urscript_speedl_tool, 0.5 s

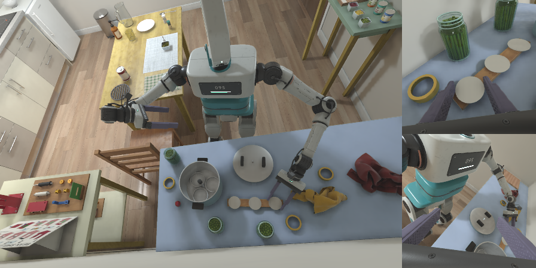R -285 740 499, 77 59 22, 46 -29 -84, 128. L 176 1130 167, -52 60 -61, -76 0 65, 64. Base. Camera 1161, -17 87 47, 98 19 0

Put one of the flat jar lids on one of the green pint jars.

speedl(in_tool([0.000, 0.000, 0.000, 0.00, 0.00, 0.00]), a=5) # right
rq_move(0) # right
speedl(in_tool([0.066, -0.003, -0.028, 0.05, 0.00, -0.04]), a=5) # left
rq_move(139) # left
set_base([0.000, 0.000, 0.000])
